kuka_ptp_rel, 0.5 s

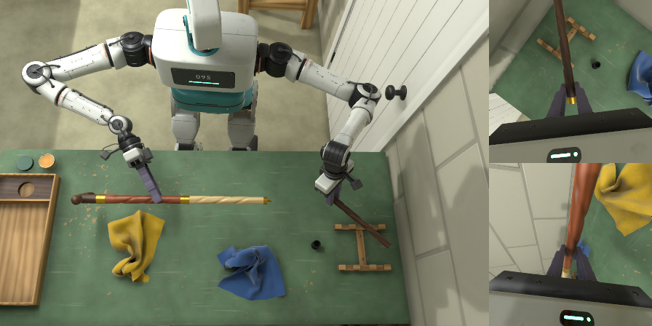R joints 98 65 -104 134 18 -36 -3, 530 -110 191, 80 52 -31, -35 -2 -94, 26. L joints 89 69 -67 99 -103 107 75, 478 449 161, 19 19 -96, 76 -65 3, 21. Torso joints 290. Base. Camera 878 144 1413, -37 1 -93, -7 100 3

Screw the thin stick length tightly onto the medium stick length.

R: PTP_REL {A1 -0.17, A2 -0.01, A3 0.01, A4 -0.05, A5 -0.20, A6 0.04, A7 0.08}
R: GRIP(0.0)
L: PTP_REL {A1 4.27, A2 -7.76, A3 -3.35, A4 -0.72, A5 1.15, A6 3.59, A7 26.72}
L: GRIP(0.5)
